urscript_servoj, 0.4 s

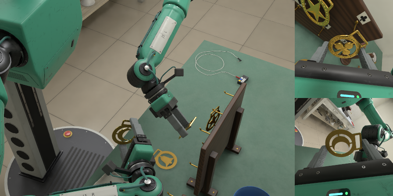R joints 61 59 -66 93 -22 94 -159, 479 -243 257, -56 82 -13, 25 32 92, 87. L joints 97 8 -106 105 32 -67 -42, 614 -137 217, 77 -32 -55, 6 -82 57, 74. Torso joints 616. Camera 746 -827 1064, -24 65 -72, 94 34 0
servoj([1.0619, 1.0374, -1.1513, 1.6303, -0.3835, 1.6326, -2.7691]) # right
rq_move(53) # right
servoj([1.6856, 0.1411, -1.8497, 1.8377, 0.5638, -1.1765, -0.7345]) # left
rq_move(83) # left
set_torso([0.616])

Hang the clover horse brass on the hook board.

servoj([1.0617, 1.0383, -1.1511, 1.6310, -0.3829, 1.6328, -2.7686]) # right
rq_move(79) # right
servoj([1.7058, 0.1539, -1.8352, 1.8384, 0.5929, -1.1697, -0.7566]) # left
rq_move(109) # left
